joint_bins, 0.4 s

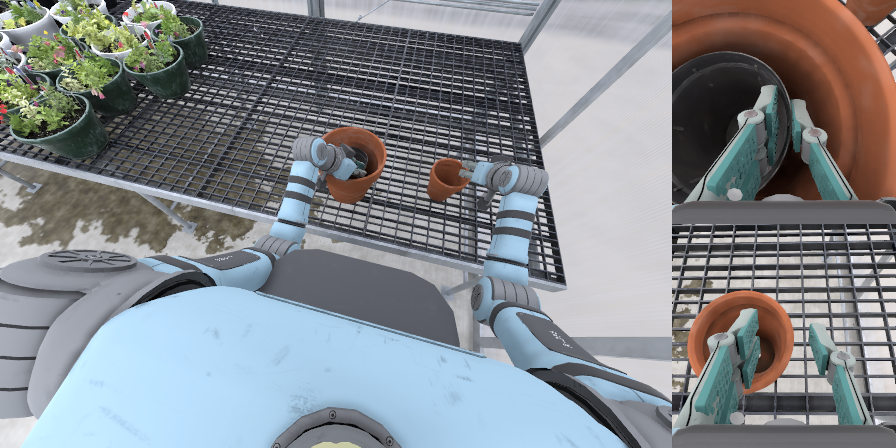R joints 29 10 82 11 -66 -1, 603 -269 154, 72 2 -69, 0 -100 -2, 45. L joints 25 -9 88 18 -79 -36, 534 61 134, 51 -43 -74, -63 -77 2, 11. Torso joints 372. Camera 79 14 681, 43 11 -90, 25 -97 0

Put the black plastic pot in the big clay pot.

128 128 128 128 128 128 95 129 128 126 129 128 129 51 128
